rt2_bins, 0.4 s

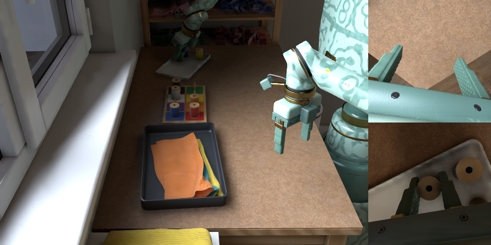R 493 -556 32, 28 -34 -90, -77 -64 0, 30. L 359 243 127, -1 1 -100, -92 -40 0, 80. Base. Camera 761 990 715, -15 -83 -54, -98 20 -3

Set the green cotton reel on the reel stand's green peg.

0 128 128 143 128 128 128 198 128 128 128 128 128 128 70 128 128 128
